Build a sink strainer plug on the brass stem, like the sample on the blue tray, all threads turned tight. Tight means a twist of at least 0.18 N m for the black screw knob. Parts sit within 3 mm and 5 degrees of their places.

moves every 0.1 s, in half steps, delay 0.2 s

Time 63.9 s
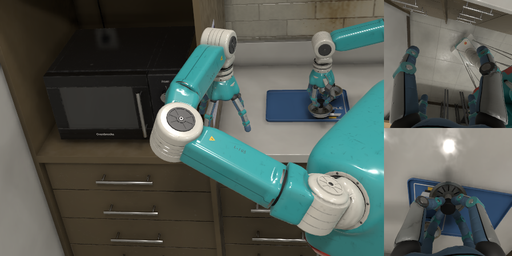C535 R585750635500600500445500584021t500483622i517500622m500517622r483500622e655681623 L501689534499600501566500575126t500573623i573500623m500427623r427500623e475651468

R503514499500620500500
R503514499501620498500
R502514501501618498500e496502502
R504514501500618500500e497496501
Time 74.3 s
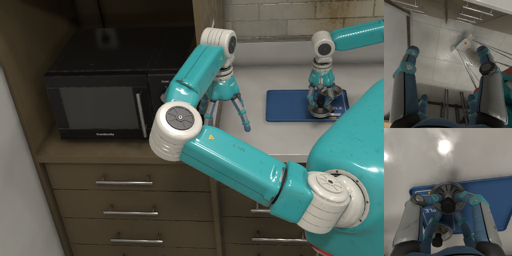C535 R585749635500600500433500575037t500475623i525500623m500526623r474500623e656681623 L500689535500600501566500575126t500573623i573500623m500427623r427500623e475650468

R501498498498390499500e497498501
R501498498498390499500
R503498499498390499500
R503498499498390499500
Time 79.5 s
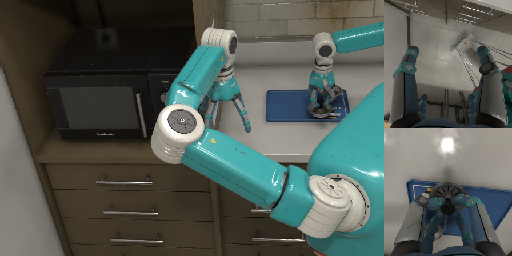C535 R585750635498600502436497577020t500484621i517500620m500517621r483500621e657684623 L501689534499600501566500575126t500573623i573500623m500427623r427500623e475651469

R508548498497576498500
R508548498497578498500
R508546498497578498500e494514501
R508546498495578497500e494512501
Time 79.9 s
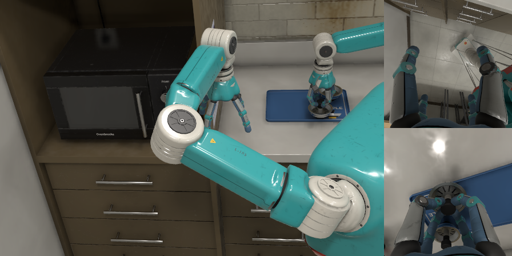C535 R585750635498600502482497598020t500484621i517500620m500517621r483500621e657685623 L501689534499600501566500575126t500573623i573500623m500427623r427500623e475651469

R508548498497578498500
R508546498497578498500
R508546498497578498500t500526484i465500474m500464473
R508546498497576498500
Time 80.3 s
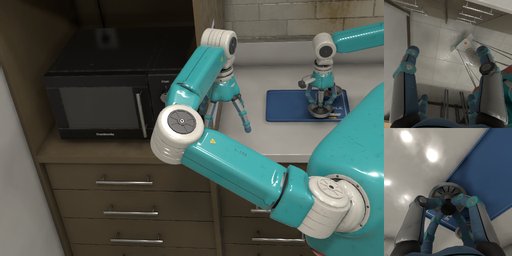C535 R585751635498600502538498592020t500484620i517500620m500517621r483500621e656684623 L501689534500600501566500575126t500573623i573500623m500427623r427500623e475651469

R499502504500494500500
hold
hold
hold
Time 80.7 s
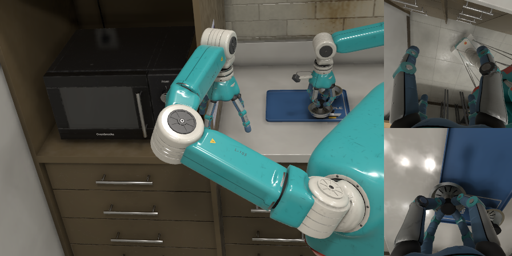C535 R585750635498600502555499583020t500484621i517500621m500517621r483500621e657684623 L500689535500600501566500575126t500573623i573500623m500427623r427500623e475651469

R503506499
R503506499498500499500t500523486i468500478m500468478r532500478
R503502499t500510495i485500493m500485493r515500493
R503500499t500499500i500500501m500500501r500500501
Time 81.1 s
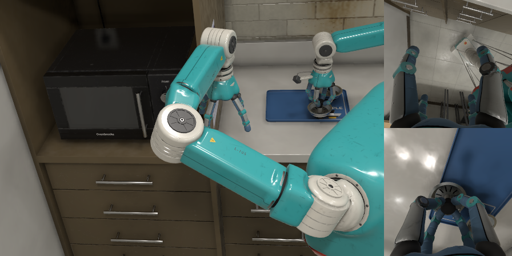C535 R585750635498600502555499584020t500484622i517500621m500517621r483500621e657684623 L500689535500600501566500575126t500573623i573500623m500427623r427500623e475651469

R503498499t500498500i501500500m500501500r499500500
Rt500501499i499500499m500499499r501500499
R501494498t500500499i500500499m500500499r500500499
R501486498t500499499i501500499m500501499r499500499
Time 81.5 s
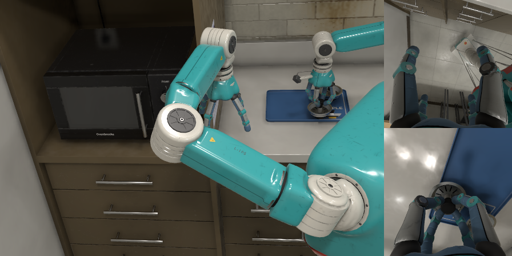C535 R585750635499600502555499584025t500481622i519500622m500519622r481500622e657684623 L500689535500600501566500575126t500573623i573500623m500427623r427500623e475651469

R501470498t500488501i512500500m500512500r488500500
R501454498t500494502i506500501m500505501r493500501
R501442498t500489501i511500501m500511501r488500501
R501432498t500496501i504500501m500504501r496500501
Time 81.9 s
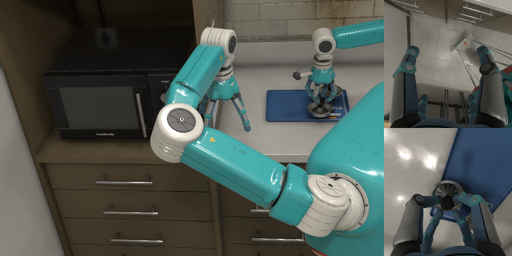C535 R585744635499600502555499584039t500474623i526500622m500526622r474500622e657682623 L500689535500600501566500575126t500573623i573500623m500427623r427500623e475651469

R501434498t500490500i510500500m500510500r490500500
R501444498t500498500i503500500m500503500r497500500
R501460498t500492500i509500500m500509500r491500500
R503476499
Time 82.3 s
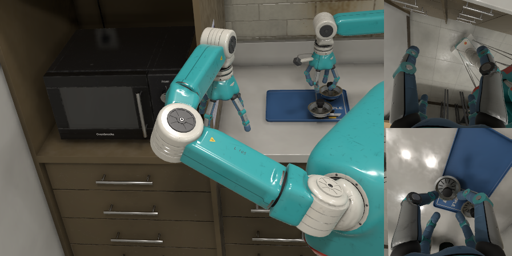C535 R585731635499600502555499584055t500466623i534500623m500534623r466500623e657677622 L500689535500600501566500575126t500573623i573500623m500427623r427500623e475651469

R501486498
hold
hold
hold
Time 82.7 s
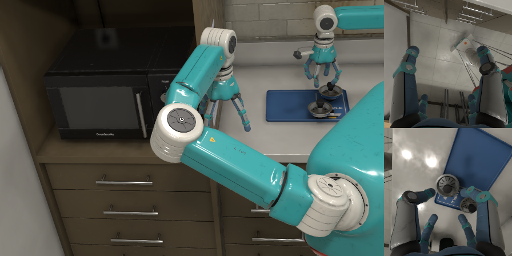C535 R585727635499600502555499584066t500460623i540500623m500540623r460500623e657676622 L500689535500600501566500575126t500573623i573500623m500427623r427500623e475651469

hold
hold
R503500499
hold
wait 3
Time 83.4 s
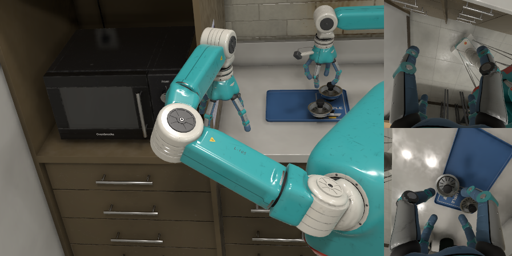C535 R585728635499600502555499584066t500460623i540500623m500540623r460500623e657676622 L500689535500600501566500575126t500573623i573500623m500427623r427500623e475651469

hold
hold
hold
hold
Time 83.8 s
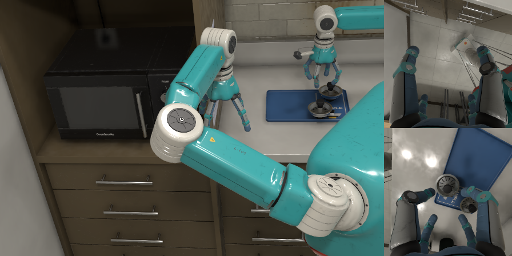C535 R585728635499600502555499584066t500460623i540500623m500540623r460500623e657676622 L500689535500600501566500575126t500573623i573500623m500427623r427500623e475651469

hold
hold
hold
hold
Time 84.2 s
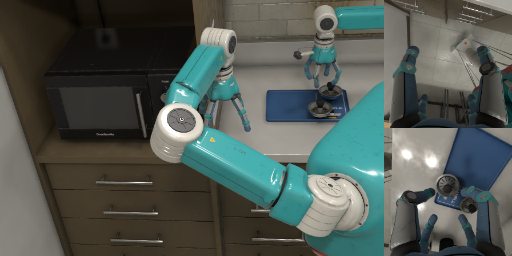C535 R585728635499600502555499584066t500460623i540500623m500540623r460500623e657676622 L500689535500600501566500575126t500573623i573500623m500427623r427500623e475651469

done
